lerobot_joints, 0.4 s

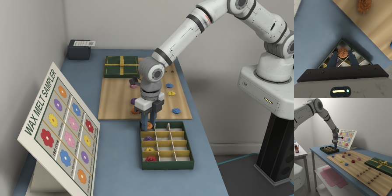R joints -7 53 77 0 51 72, 705 81 46, 0 0 -100, -90 -43 0, 35. Torso joints 534. Base. Camera 1108 925 721, -36 -78 -51, -92 40 4
{"j1.pos": -7.1, "j2.pos": 52.7, "j3.pos": 76.9, "j4.pos": -0.1, "j5.pos": 50.7, "j6.pos": 71.5, "grip.pos": 32, "t1.pos": 534.1, "forward.pos": 0.0, "left.pos": 0.0, "turn_left.pos": 0.0}

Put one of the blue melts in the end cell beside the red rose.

{"j1.pos": -7.2, "j2.pos": 52.8, "j3.pos": 76.9, "j4.pos": 0.0, "j5.pos": 50.5, "j6.pos": 71.5, "grip.pos": 45, "t1.pos": 534.1, "forward.pos": -0.1, "left.pos": 0.0, "turn_left.pos": 0.0}
